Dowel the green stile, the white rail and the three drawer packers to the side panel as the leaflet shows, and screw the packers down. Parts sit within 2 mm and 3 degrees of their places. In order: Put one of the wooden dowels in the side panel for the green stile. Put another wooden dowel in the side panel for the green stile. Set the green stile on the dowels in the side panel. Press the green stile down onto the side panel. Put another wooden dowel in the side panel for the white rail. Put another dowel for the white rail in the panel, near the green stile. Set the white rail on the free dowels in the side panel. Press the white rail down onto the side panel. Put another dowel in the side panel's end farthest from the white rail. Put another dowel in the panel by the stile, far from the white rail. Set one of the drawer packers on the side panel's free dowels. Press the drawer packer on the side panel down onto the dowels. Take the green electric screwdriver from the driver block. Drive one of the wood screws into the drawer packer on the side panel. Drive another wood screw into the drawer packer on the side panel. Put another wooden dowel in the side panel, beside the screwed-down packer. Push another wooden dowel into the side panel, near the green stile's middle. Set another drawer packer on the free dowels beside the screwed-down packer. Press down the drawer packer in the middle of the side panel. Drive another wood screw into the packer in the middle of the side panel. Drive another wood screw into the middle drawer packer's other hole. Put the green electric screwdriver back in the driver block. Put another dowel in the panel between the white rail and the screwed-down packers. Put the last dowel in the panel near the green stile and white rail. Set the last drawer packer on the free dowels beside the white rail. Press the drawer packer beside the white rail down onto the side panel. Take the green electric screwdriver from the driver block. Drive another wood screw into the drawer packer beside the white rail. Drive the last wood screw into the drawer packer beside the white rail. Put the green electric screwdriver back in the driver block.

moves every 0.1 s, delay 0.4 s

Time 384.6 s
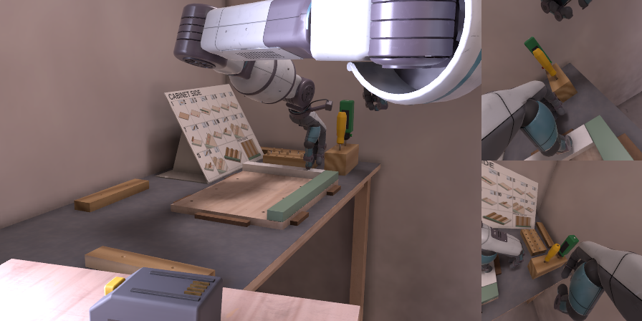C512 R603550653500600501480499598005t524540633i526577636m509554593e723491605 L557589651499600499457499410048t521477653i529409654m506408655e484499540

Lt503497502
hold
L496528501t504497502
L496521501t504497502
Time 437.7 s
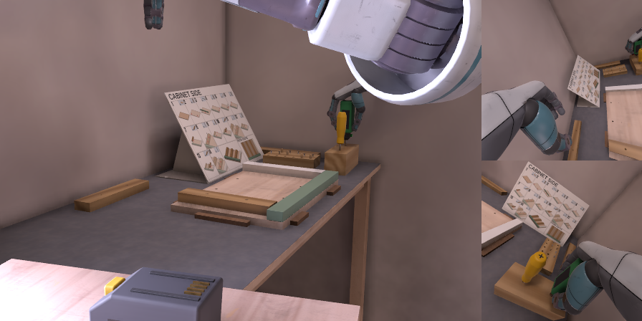C512 R591568701500600501411500546036t522528653i530584654m506585655e700492619 L452488578500600500520500402046t521475653i529409654m506408655e448459442

R500458499e503486498
R496449500500499500500e500484499
R481458500500496500500e487487505
R464479500499492499500e469492513
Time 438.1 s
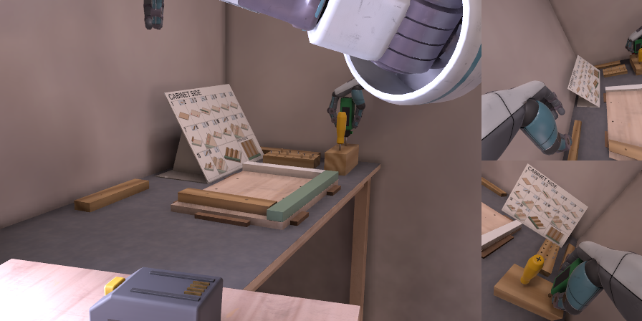C512 R591564702500600501411500546036t522528653i531584655m507585655e701491619 L452488578500600500520500402046t521475653i529409654m506408655e448459442

R450497501499488499500e457499517
R444506502500487500500e451504518
R443512502500487500500e448507516
R448512501501488500500e449509514
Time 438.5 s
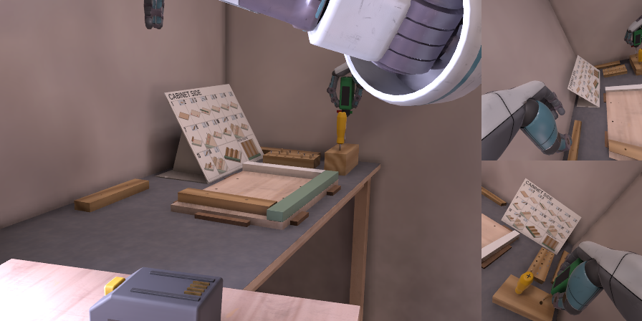C512 R589547702499600501411499545036t522528653i531583655m507585655e700485619 L452488578500600500520500402046t521475653i529409654m506408655e448460442

R464515499501491500500e463510509
R481516499e480508505
R494514500500499500500
R499510500
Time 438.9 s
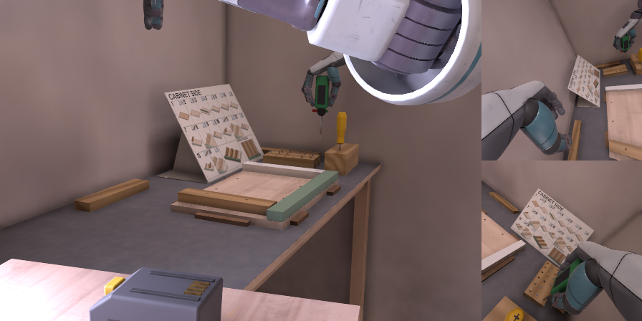C512 R567548702500600500404500528036t522528653i531583655m507585655e680486626 L451488578500600500520500402046t521475653i529409654m506408655e448459442

hold
R500500500501500501500
hold
hold
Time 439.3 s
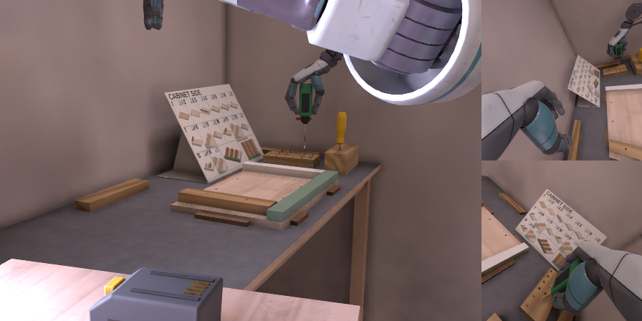C512 R556556702501600500402501520036t522528653i531583655m507585655e669490629 L452488578500600500520500402046t521475653i529409654m506408655e448459442

R500502499
R499506499
R499507499
R499504500501499500500
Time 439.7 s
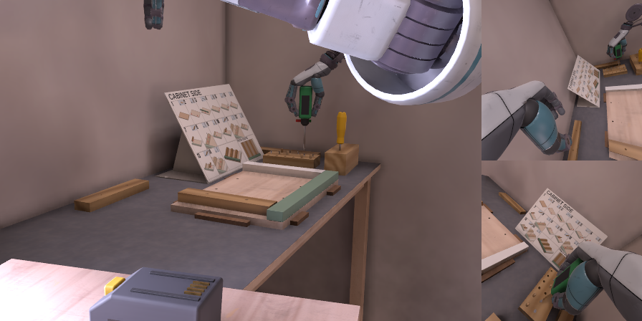C512 R556556702500600501402500520036t522528653i531583655m507585655e669491629 L452488578500600500520500402046t521475653i529409654m506408655e448459442

R500503500
R500505500
R500507500
R500508500
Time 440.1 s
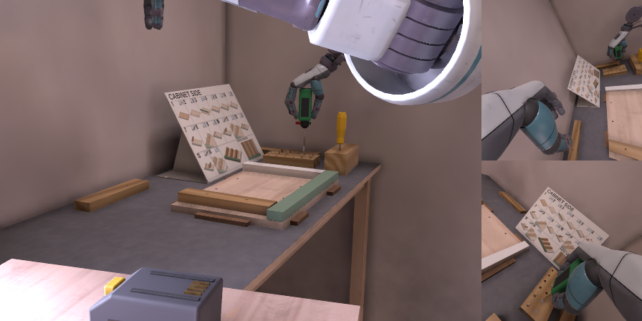C512 R556559702500600501402500520036t522528653i531583655m507585655e669492629 L452488578500600500520500402046t521475653i529409654m506408655e448460442

R501509500
hold
hold
hold
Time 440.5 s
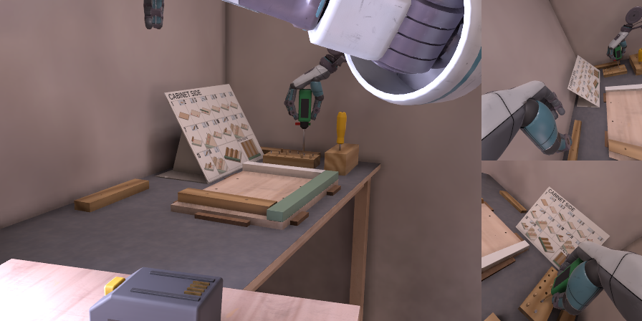C512 R556559702500600502402499519036t522528653i531583655m507585655e669493629 L452488577500600500520500402046t521475653i529409654m506408655e448459442

R500507501
R500505501
R500499501
R500493501
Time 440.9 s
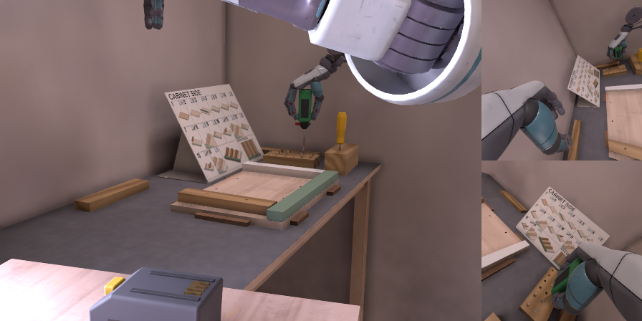C512 R556559702500600502402499519036t522528653i531583655m507585655e669493629 L452488577500600500520500402046t521475653i529409654m506408655e448460442

R500492501
hold
hold
hold
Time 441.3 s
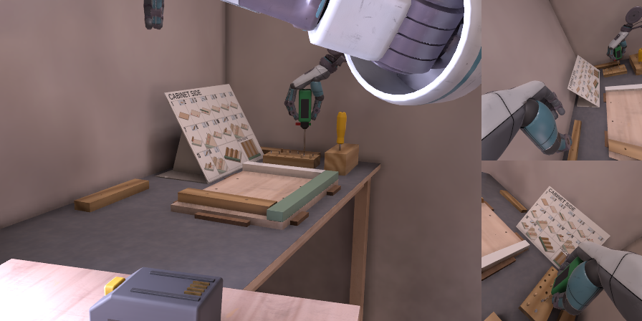C512 R556559702500600502402500519036t522528653i531583655m507585655e669492629 L452488578500600500520500402046t521475653i529409654m506408655e448460442

R501499498499501500500
R502500497
Re502496500
hold
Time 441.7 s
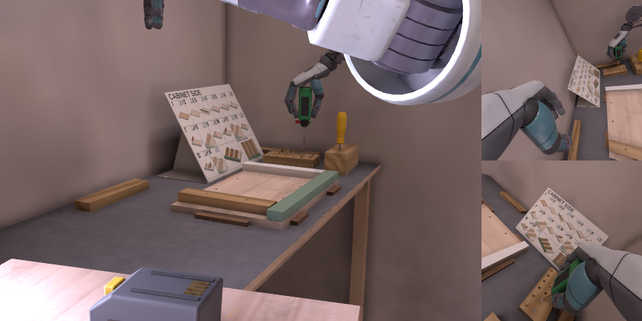C512 R556557702500600502402500519036t522528653i531584655m507585655e669492629 L452488578500600500520500402046t521475653i529409654m506408655e448459442

hold
hold
R501501500t504534489
R501502500
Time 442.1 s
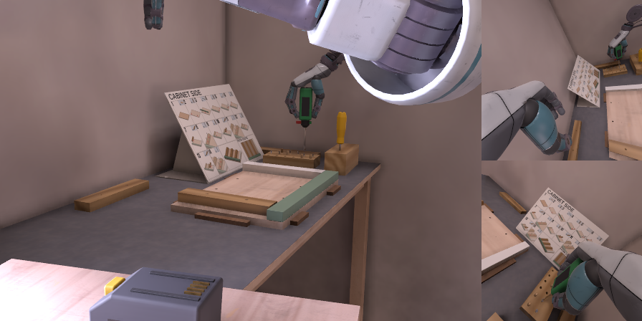C512 R556558701500600501402500520036t522528653i531584655m507585655e670491629 L452488578500600500520500402046t521475653i529409654m506408655e448460442

R501503500
R500503499
R500505499
R500505499
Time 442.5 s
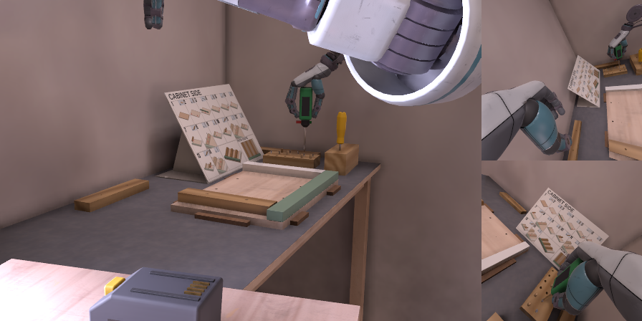C512 R556558701500600501402500520036t522528653i531584655m507585655e670491629 L452488578500600500520500402046t521475653i529409654m506408655e448460442

R500507500
R500508500
R501509501
hold
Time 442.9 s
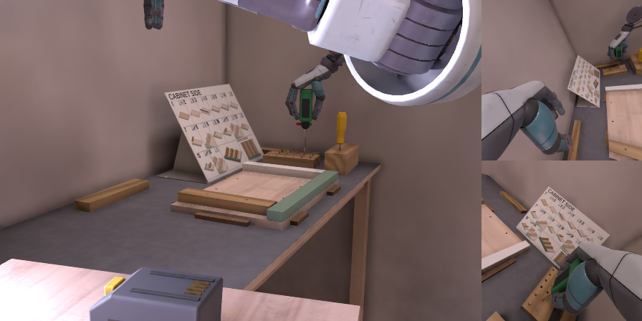C512 R556559701500600501402500520036t523528653i531584655m507585655e670492629 L452488578500600500520500402046t521475653i529409654m506408655e448460442

hold
R501506500
hold
hold
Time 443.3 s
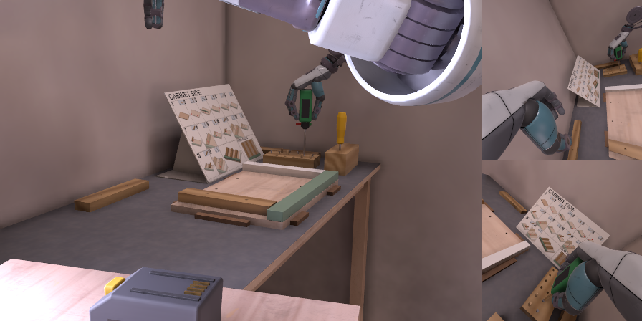C512 R556559701499600501402499520036t523528653i531584655m507585655e670492629 L452488577500600500520500402046t521475653i529409654m506408655e448460442

R501500500
R501494500
R500484501
R500475501e499488500
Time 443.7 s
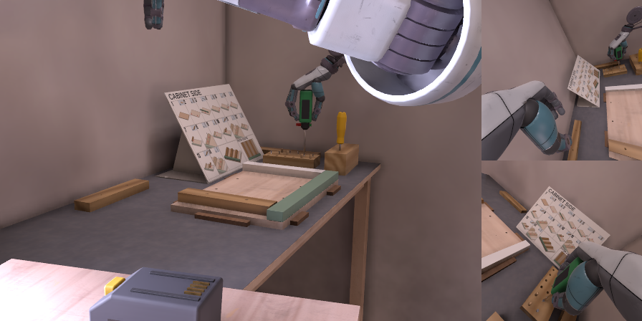C512 R556560701499600501402499520036t523528653i531584655m507585654e670493629 L452488578500600500520500402046t521475653i529409654m506408655e448460442

R500470499e500486499
R500472498e499487500
R500482499e500492500
Re500498500
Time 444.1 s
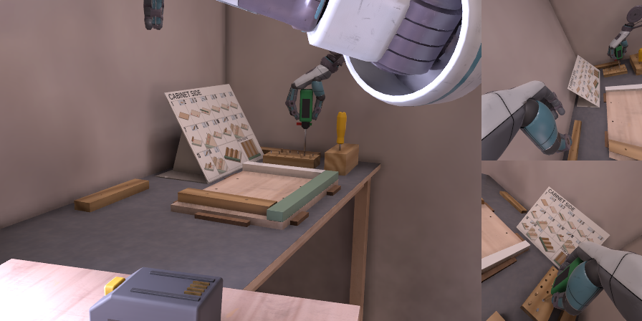C512 R557558701500600501402500520036t523528653i531584655m507585655e670492629 L452488578500600500520500402046t521475653i529409654m506408655e448460442

hold
hold
R501508500500499500500
R500515501
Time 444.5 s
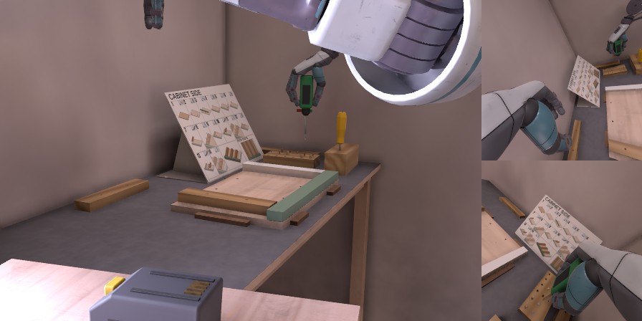C512 R557547701500600501402500520036t523528653i531584655m507585655e671487628 L452488578500600500520500402046t521475653i529409654m506408655e448460442

R500516501
R500510501
R500506500t502533490i498477492
R500505500
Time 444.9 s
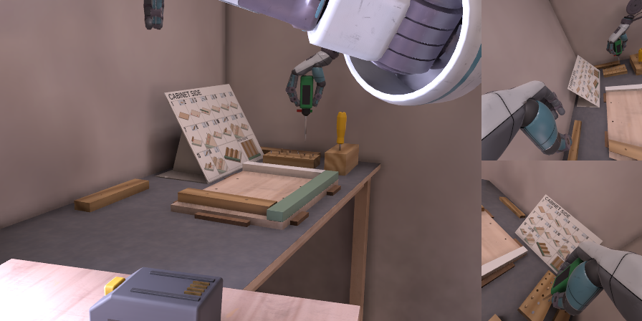C512 R557549701500600501402500519036t523528653i531584655m507585655e670488628 L452488578500600500520500402046t521475653i529409654m506408655e448460442

R500506499e498500501
R500506499e500499500
hold
R500501500
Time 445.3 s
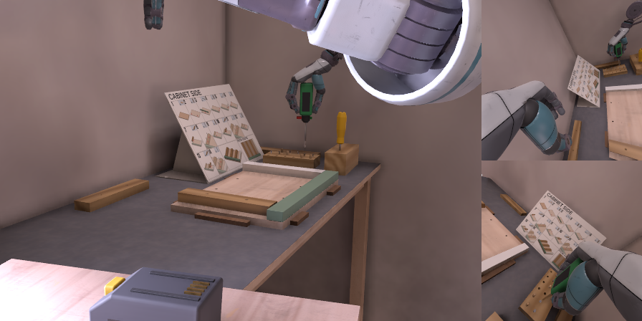C512 R557554702500600501402500519036t523528653i530584655m507585655e670491629 L452488578500600500520500402046t521475653i529409654m506408655e448460442

hold
hold
hold
hold
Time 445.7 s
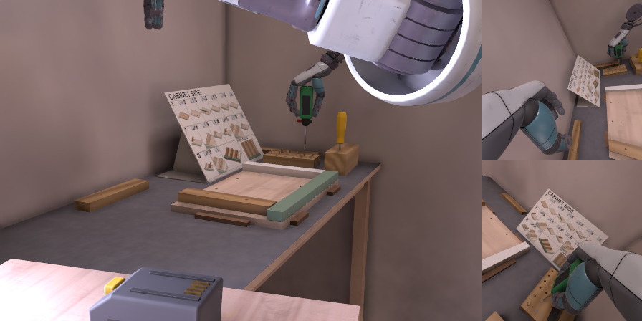C512 R557557702500600501402500519036t523528653i529584654m506585655e670491629 L452488578500600500520500402046t521475653i529409654m506408655e448460442

R500502499
R500505499500501500500
R500506499
R500504499
R500504499
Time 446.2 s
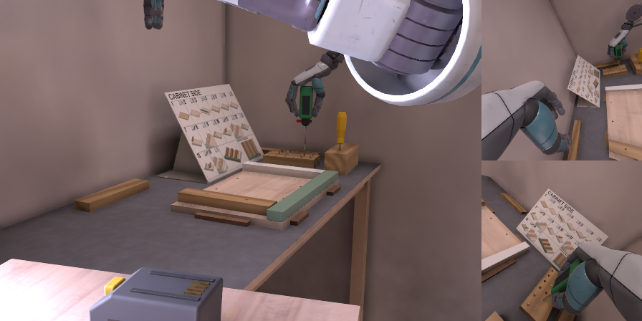C512 R557557702500600501402500519036t523528653i529584654m506585655e670491629 L452488578500600500520500402046t521475653i529409654m506408655e448460442

R500505499t501533490
R500505500
R500506500
hold
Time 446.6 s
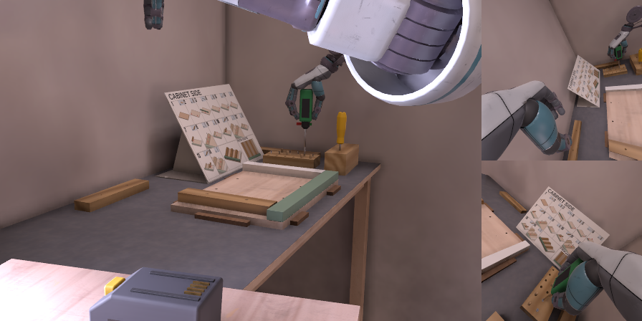C512 R557559701500600501402500520036t523528653i529584654m506585655e670492629 L452488578500600500520500402046t521475653i529409654m506408655e448460442

hold
hold
hold
R501500500
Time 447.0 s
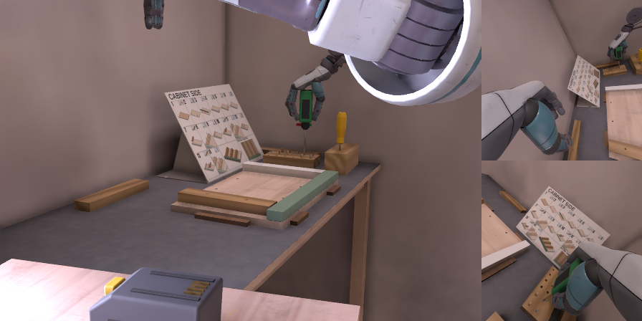C512 R556560701499600501402499520036t522528653i529584654m506585655e670493629 L452488578500600500520500402046t521475653i529409654m506408655e448460442

R501493500
R501484501500500500500
R500475500e502488499
R500471499e499485500
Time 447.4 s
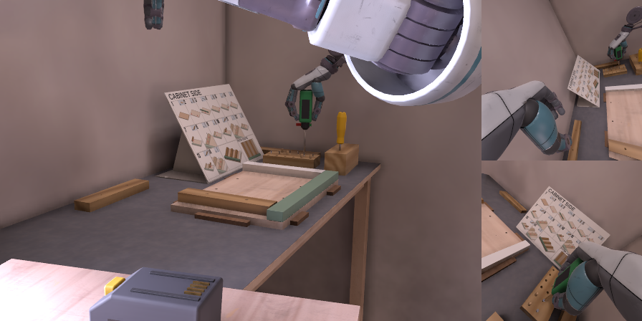C512 R556560701500600501402499520036t522528653i529583654m506585655e670493629 L452488578500600500520500402046t521475653i529409654m506408655e448460442

R500472499
R500482500
R500494500
hold
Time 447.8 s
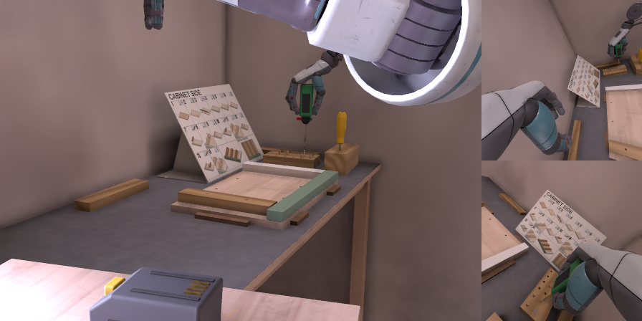C512 R557554702500600501402499520036t522528653i528583654m506585655e671490629 L452488578500600500520500402046t521475653i529409654m506408655e448460442

hold
R497487495
R493478486
R482479469e504485498
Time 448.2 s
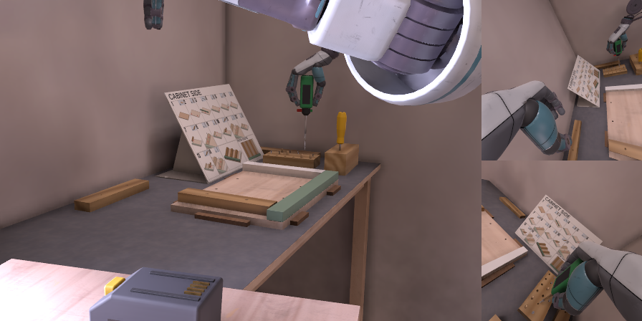C512 R557548701500600501402500520036t522528653i528583654m506585655e671487628 L452488578500600500520500402046t521475653i529409654m506408655e448460442

R472491452e504487498
R465497442e500488499
R465500441e498489499
R465498442e493489500
